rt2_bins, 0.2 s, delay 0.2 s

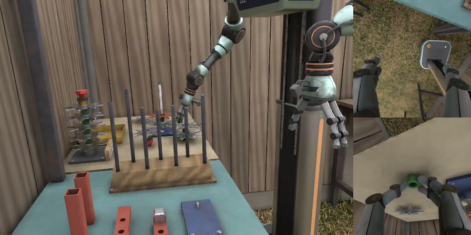R 229 -518 28, 33 -20 -92, 53 85 0, 23, tips 0 -20 145, 12 20 146, -12 20 146. L 202 362 188, 0 0 -100, 0 -100 0, 126, tips 0 75 145, 12 -74 147, -12 -74 147. Base. Camera 755 866 422, -33 -91 -25, -93 36 -5

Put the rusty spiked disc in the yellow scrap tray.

0 132 134 145 133 123 134 88 128 114 128 128 141 128 128 141 128 128 128 128 128 128 128 0 128 128 128 128 128 128 128 128 128 128 128 128
